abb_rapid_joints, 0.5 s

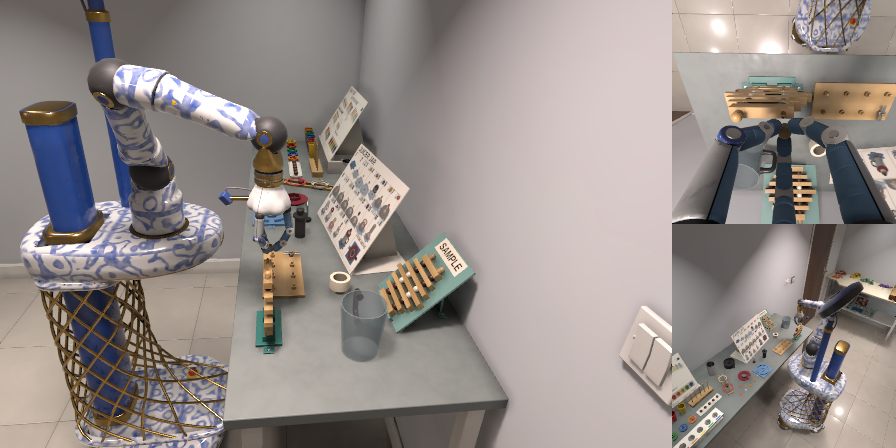R joints 97 37 74 100 -38 73 -74, 371 -313 210, -1 -1 -100, 49 87 -1, 10, tips 0 -12 146, 12 7 146, -12 7 146. Torso joints 572. Base. Camera 375 -1176 701, 15 88 -45, 99 -14 5
MoveAbsJ [96.6,37.5,73.5,100.0,-38.3,72.5,-74.1], vmax, fine, tool0;
g_MoveTo 9.9;
Set_thumb [0.0,-11.7,146.0];
Set_index [11.5,6.5,146.4];
Set_middle [-12.0,7.2,146.3];
Set_torso [572.2];
Set_base [0.0,0.0,0.0];

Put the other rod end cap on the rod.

MoveAbsJ [97.0,38.1,72.5,101.6,-39.2,70.6,-74.0], vmax, fine, tool0;
g_MoveTo 0.0;
Set_thumb [0.0,-4.4,142.5];
Set_index [0.5,0.5,140.8];
Set_middle [-1.1,1.8,140.9];
